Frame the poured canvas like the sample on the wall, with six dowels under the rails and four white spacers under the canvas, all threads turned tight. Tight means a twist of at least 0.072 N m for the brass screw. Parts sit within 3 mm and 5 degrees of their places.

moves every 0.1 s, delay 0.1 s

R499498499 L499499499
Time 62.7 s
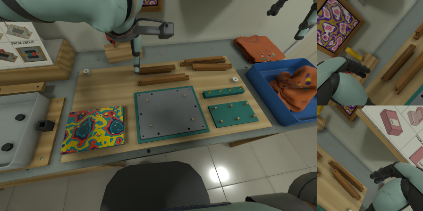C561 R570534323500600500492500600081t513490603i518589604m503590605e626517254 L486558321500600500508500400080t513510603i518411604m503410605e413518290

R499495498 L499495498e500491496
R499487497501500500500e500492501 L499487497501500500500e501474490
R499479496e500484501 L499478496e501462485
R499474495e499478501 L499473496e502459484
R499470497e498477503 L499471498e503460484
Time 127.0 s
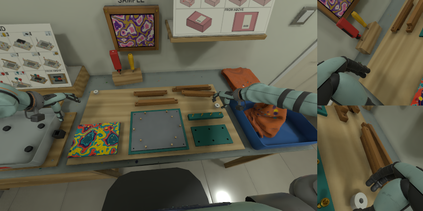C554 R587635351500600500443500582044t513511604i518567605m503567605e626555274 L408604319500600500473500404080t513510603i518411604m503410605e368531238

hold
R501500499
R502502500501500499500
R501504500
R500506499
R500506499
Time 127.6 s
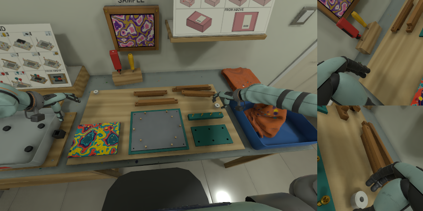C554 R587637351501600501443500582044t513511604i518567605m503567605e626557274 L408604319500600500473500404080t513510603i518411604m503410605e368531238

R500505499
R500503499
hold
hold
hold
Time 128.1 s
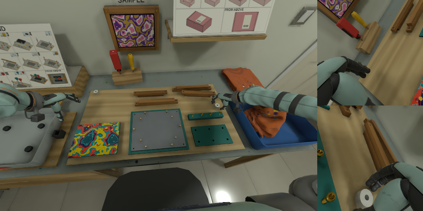C554 R587639351501600501443500582043t513511604i518567605m503567605e626558275 L408604319500600500473500404080t513510603i518411604m503410605e368531238

Rt500506500i500494500m500495500
Rt500512500i500489500m500489500
Rt500512500i500488500m500488500
Rt500505500i500495500m500495500
Rt500504499i500498499
Rt500507498i500496499m500499499
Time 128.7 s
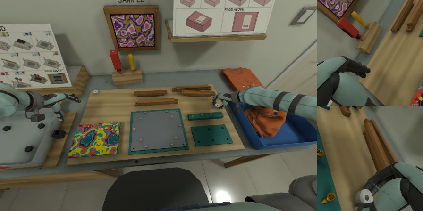C554 R587639351501600501443500582023t513521604i518557605m503557605e626558275 L408604319500600500473500404080t513510603i518411604m503410605e368531238

Rt500509498i500494499m500497499
hold
R500495499t501508498i499494499m500495499
R500490499t501505499i499496499m500496499
R492485495500501500500
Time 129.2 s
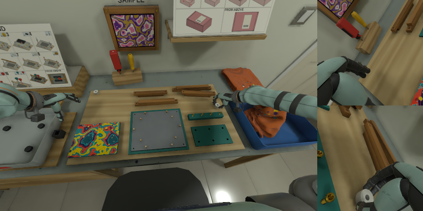C554 R587638351501600501443500582020t513523604i518555605m503556605e626557274 L408604319500600500473500404080t513510603i518411604m503410605e368531238

R477481488500502500500m501498499
R465480482500502500500t500507498
R459479479500503500500t500508498i500496499m500497499
R456480478500503501500t501509498i500495499
R454483477500503501500t501509498m500496499
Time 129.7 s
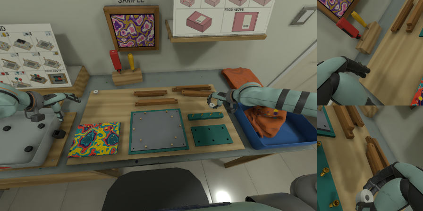C554 R569628342501600501446500584020t513523604i518555605m503556605e627552274 L408604319500600500473500404080t513510603i518411604m503410605e368531238

R454489477499504501500t501510498i500494499
R453495477499504501500e490515516
R453499476500503500500
R453499476500503500500
R453500476499503501500
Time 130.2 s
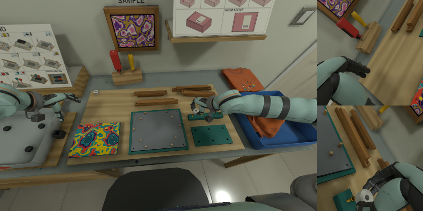C554 R540625328501600500452500588020t513523604i518555605m503557605e621562282 L408605319500600500473500404080t513510603i518411604m503410605e368531238

R453501476500503501500
R453502476500503500500
R453502476500504500500
R453503476500504500500
R453503476500503500500e452529521
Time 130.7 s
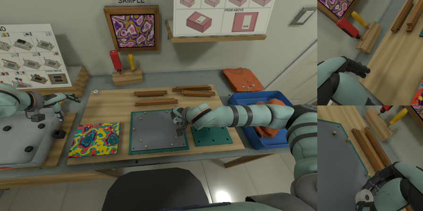C554 R514627315500600500458500591020t513523604i518555605m503557605e602580295 L408605319500600500473500404080t513510603i518411604m503410605e368531238

R454502476500503500500e449526518
R454502475500503500500e446526512
R454502476500503501500e444525507
R454502476500503501500e444523501
R457503477500503500500e446520496
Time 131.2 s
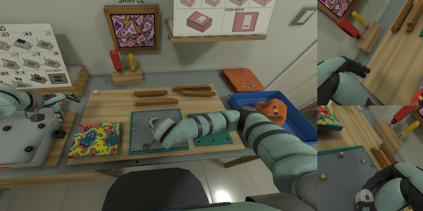C554 R491629304500600500463500593020t513523604i518555605m503557605e572594300 L408604319500600500473500404080t513510603i518411604m503410605e368531238

R461503479e453515493
R473504485500502501500e468510494
R489504493
R499502498
hold
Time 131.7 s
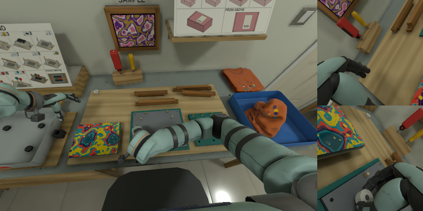C554 R479631298500600500466500594020t513523604i518555605m503557605e558599298 L408604319500600500473500404080t513510603i518411604m503410605e368531238

hold
hold
hold
Ri499493498
hold
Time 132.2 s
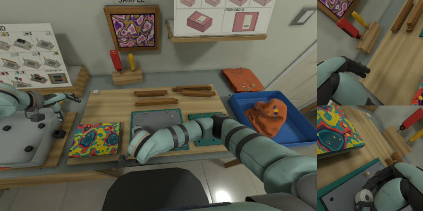C554 R479631298500600500466500594020t513523604i518555605m503557605e558599298 L408604319500600500473500404080t513510603i518411604m503410605e368531238

R503499500
hold
hold
hold
R501500499
R502502499
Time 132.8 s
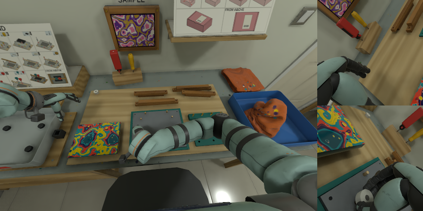C554 R479632298500600500466500594020t513523604i518555605m503556605e559599298 L408604319500600500473500404080t513510603i518411604m503410605e368531238

R502503499
R501502499
R501502499
R501503499
R501504499
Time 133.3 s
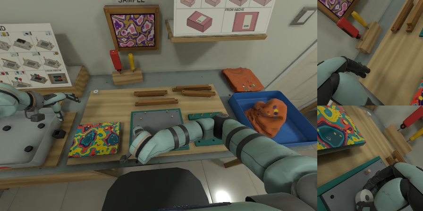C554 R480634298500600500466500594020t513523604i518555605m503556605e559599297 L408604319500600500473500404080t513510603i518411604m503410605e368531238

R501505499
hold
hold
R501499499
hold
Rt501507498i500495498m500497499 L501499501t500498501i500502501m500503500
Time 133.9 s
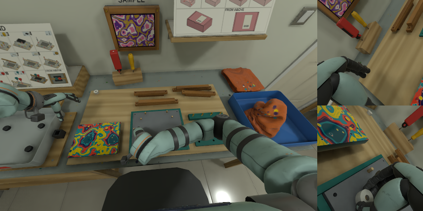C554 R480636298500600500466500594020t513523604i518555605m503556605e560599297 L408604319500600500473500404080t513510603i518411604m503410605e368531238

R501499499t500502500i500498500m500499500 L500503509500499500500t500492501i500508501m500508500
Rt500499500i500501500m500501500 L499509519500497500500t500489501i500511501m500512500
Rt500499500i500501500 L498515530501494500500t500487500i500512500m500512500
Rt500498500i500502500m500502500 L498520538501492500500t500489500i500511500m500512500
Rt500498500i500503500m500503500 L497522542500492500500t500495500i500501500m500504500
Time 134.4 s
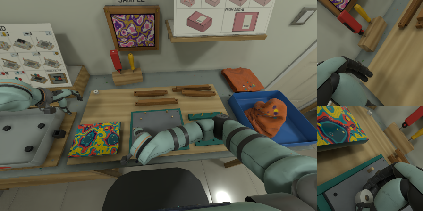C554 R480636298500600500466500594024t513521604i518557605m503558605e560599297 L407611332501600500481500402057t513496604i518426605m504426605e369537250

R501499499t500496500i500504500m500504500 L497522544500492500500t500490500i500506500m500504500
R501499499i500504500 L497522544501492501500t500497500i500502500
R501498499 L497522544501492501500t500497500i500504500m500505500
R501491499 L497521544501492501500t500495500i500503500m500502500e521522538
R503484500 L497521544501492501500t501483498i500510499m500505499e525522538
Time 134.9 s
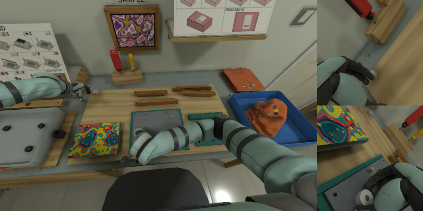C554 R480635298500600500466500594032t512517604i518561605m503562605e560599297 L404625356501600499495499400045t513489605i518431606m504431605e377550271

R516483507 L497521544501492501500t500499500i500501500m500501500
R530485516501499500500 L497520541501492501500t500505500i500499500
R539485522e542479510 L498515532502493500500
R544485523500499499500 L499510522502495500500
R545485522500499499500 L499504511
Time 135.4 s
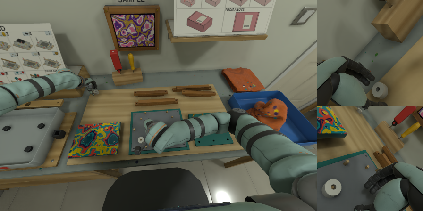C554 R495627307500600500465500593032t512517604i518562605m503562605e577591300 L403635375501600500508500400043t513488604i518433605m504432605e391561285

R545485521500499500500
R546485520500499500500
R546485519
R547485519500499499500 L501498499
R548485518
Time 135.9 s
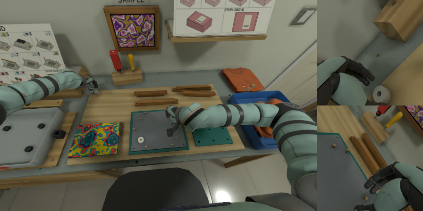C554 R523618319500600500462500593032t512517604i518562605m503562605e604576294 L402635377501600500508500400043t513489604i518433605m504432605e391562286

R547485516500499500500e543464474
R547485515500499500500e539462471
R548485513500499500500
R549485512500499500500
R549485511500499500500
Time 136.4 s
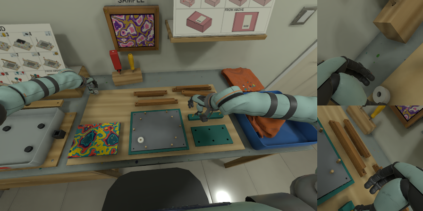C554 R547612327500600500460500592032t512517604i518562605m503562605e624556277 L402635377501600501508500400043t513489604i518433605m504432605e391562286

R549485510500499500500
R548485508500499500500
R545486507
R536489505
R525491503500499499500
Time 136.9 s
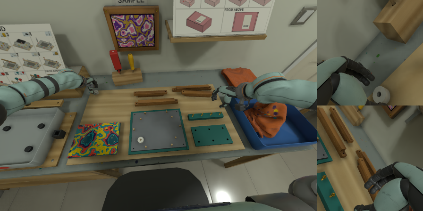C554 R571605332499600500459499591032t512517604i518562605m503562605e630537260 L402635377501600501509500400043t513489604i518433605m504432605e391562286

R513495501
R504498500500500500500
hold
hold
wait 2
R498499498
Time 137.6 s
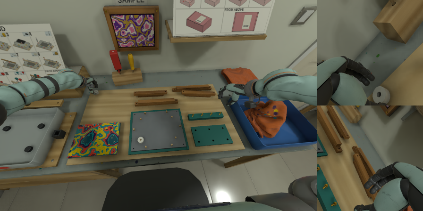C554 R575604332500600500459500591032t512517604i518562605m503562605e631535258 L402635377501600501508500400043t513489604i518433605m504432605e391562286

L499498499
R499499498
hold
hold
hold
L501503498500500501500t500494500i500506500m500506500
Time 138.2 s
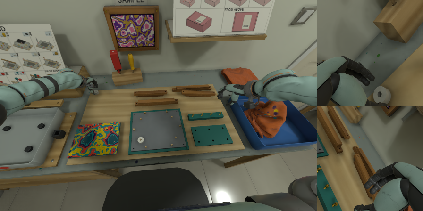C554 R574604332500600500459500591032t512517604i518562605m503562605e631535258 L402635377501600501509500400043t513489604i518433605m504432605e391562286

L501508498t500488500i500511500m500511500
L500508499t500488500i500512500m500512500
L500506499t500495500i500503500m500505500
L500503499t500496499i500504499m500502499
Lt500493498i500505498m500502499
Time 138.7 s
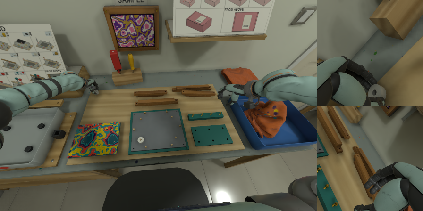C554 R574604332500600500459500591032t512517604i518562605m503562605e631535258 L402639377500600500508500400023t513479605i518443606m504443605e393564287

L500499498t500490498i500507498m500503499
hold
Lt501493498m500504499
Lt501495499i499504500
hold
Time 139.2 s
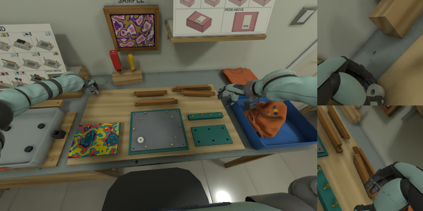C554 R574604332500600500459500591032t512517604i518562605m503562605e631535258 L402639377500600500509500400020t513477604i518445605m503444605e393565287

L500498499m500502499
L500493499
L503488497499501500500
L516488488500503500500
L530491478500506500500
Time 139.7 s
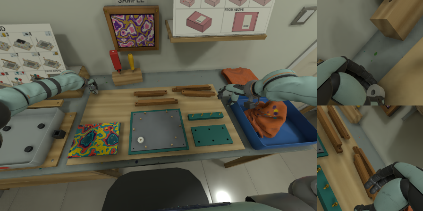C554 R574604332500600500459500591032t512517604i518562605m503562605e631535258 L405636375500600500506500400020t513477604i517445606m503444605e391562285

L539493472500508500500
L544494470500509500500t500492498i500505498
L546494469500509499500t500491498m500503500e494494495
L546495468500509499500i500506498
L546495469499509499500t500490497m500504499
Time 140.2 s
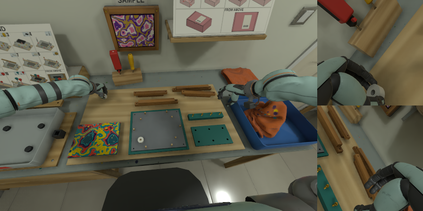C554 R574604332500600500459500591032t512517604i518562605m503562605e631535259 L426634361499600501492501400020t513477604i517445605m503444605e385558281

L546495469499510499500i500507499
L546495468500510500500
L546495468500509500500
L545495469499509499500
L545494470499509499500e511504510
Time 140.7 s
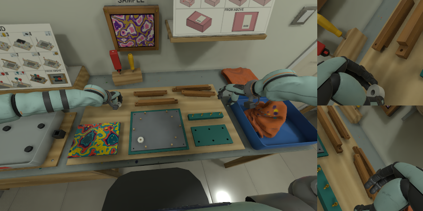C554 R574604332500600500459500591032t512517604i518562605m503562605e630535259 L453631343500600500473500404019t513477604i518446606m503444605e387561283

L545494469500509499500e514504512
L544496469500509500500
L540498472500508500500
L533500477500507499500
R499498499 L519502486
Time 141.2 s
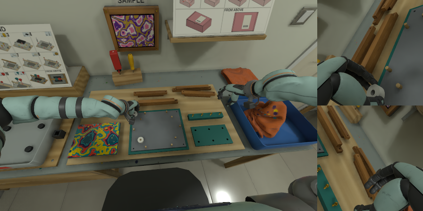C554 R574604332500600500459500591032t512517604i518562605m503562605e630536259 L474630329500600501460501408019t513477604i518446606m503444605e396566289

L505503495499502500500t501491498i499505498
L499502499t501493498
L499500499t501493499i500504499
hold
Lm501503500
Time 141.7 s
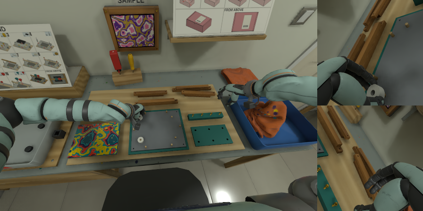C554 R574604332500600500459500591032t512517604i518562605m503562605e630536259 L477632327500600500457500410020t513477604i518446605m503444605e397567290

hold
L501500500
L502502500
L501503499
L500502499
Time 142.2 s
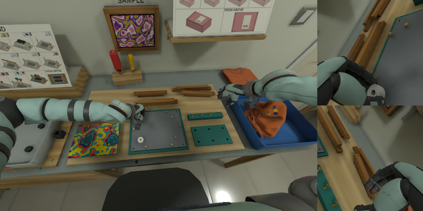C554 R574604332500600500459500591032t512517604i518562605m503562605e630536259 L478633327500600500457500410020t513477604i518446606m504444606e398568290

L499502499
L499502499
L499504499
L499506499
hold
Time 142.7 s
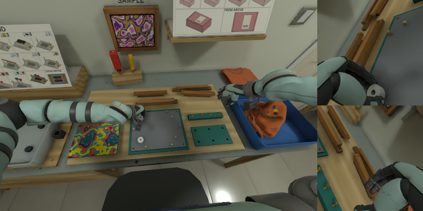C554 R574604332500600500459500591032t512517604i518562605m503562605e630536259 L478635327500600500457500410020t513477604i518446606m504444606e398569290

hold
hold
R496503507500502500500t500498500i500502500m500501500 L500499499t500496499i500502499m500502499
R492508517500503500500 L500500499t501500500i500501500m500501500
R489513528500505500500i500501500 Lt500501500i500499500m500499500
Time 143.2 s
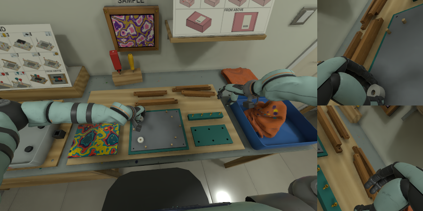C554 R573605335500600500460500592033t512516604i518563605m503562605e630540263 L478636327500600500457500410020t513477604i518445605m504443606e398570290

R486516536500507500500 Lt500502500i500498500m500498500
R484518539501508499500 Lt500502500i500497500m500497500
R484518540501508499500 Lt500503500i500497500m500497500
R484518540501508500500 Lt500503500i500495500m500497500
R484519540501508500500e473526534 L499497499
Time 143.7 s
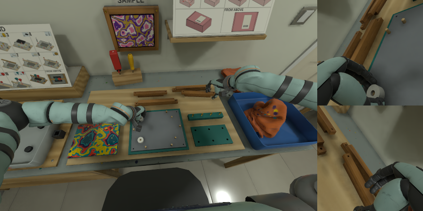C554 R566616355500600499472501596035t512515604i518563605m503563605e621559281 L478636327500600500457500410027t513481605i518442606m504440606e398570289

R484519540501508499500 L499491499i500498500m500499499
R484518540501508499500 L497485498
R484518539502508500500 L484483497500499500500
R485517537502507500500 L470482496501498500500e476480487
R488513528501506500500 L461482494500497500500e470476480
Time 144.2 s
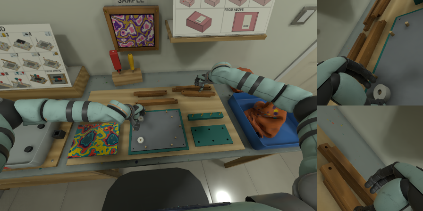C554 R557627377500600499487501599035t512515604i518563605m503563605e603570297 L473630326500600500458500409031t513482605i518439606m504439605e392564286

R492508519501504499500 L456482493500497500500e468476474
R496503509 L454481493500497500500e469475470
R499500502501501500500 L455481493500497500500e472474468
L456481494500496500500
L455482494499496500500
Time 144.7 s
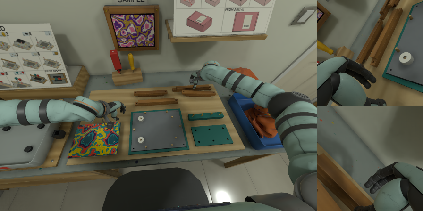C554 R555631384500600500492500600035t512515604i518563605m503563605e598572300 L450621323501600501463501407031t513482605i518439606m504439605e376550269

L455482494499497500500
R500498499 L455481495500497500500
L455481495500497501500
L456481494500497501500
L457482494500497500500
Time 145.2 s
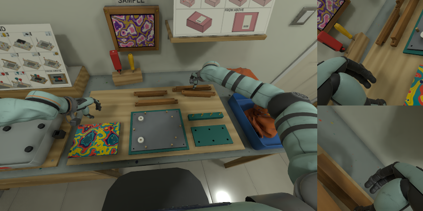C554 R555631384500600500492500600035t512515604i518563605m503563605e598572300 L422610320500600501470501405031t513482605i518439606m504439605e369536248

L460483494500497500500
L469487496
L478490497500499500500
L489494498
L497497499500499501500
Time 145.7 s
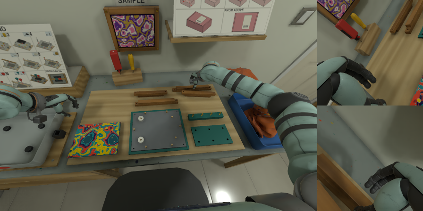C554 R555631385500600500492500600035t512515604i518563605m503563605e598572301 L407605319501600501473501404031t513482605i518439606m504439605e368530237

hold
hold
hold
hold
R501498499 L501499499
R502498500 L502499499
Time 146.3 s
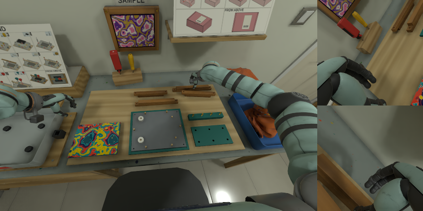C554 R555631384500600500492500600035t512515604i518563605m503563605e598572301 L407605319500600501473501404031t513482605i518439606m504439605e368530237

hold
hold
hold
R501505499t500505500i500495500m500495500
R501512499501500500500
R501513499t500505500i500494500m500495500
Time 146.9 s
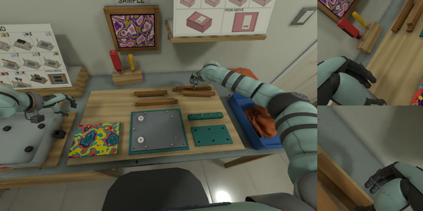C554 R555633385500600500492500600028t512519604i518560606m503559605e597574300 L408605319500600501473501404031t513482605i518439606m504439605e368530237

R501510499t500505500i500494500m500495500
R500505498t500504500i500494500m500495500
Rt500504500i500496500m500494500
Rt500500499i500498500m500499500
R501499499t501506499i500495499m500499499
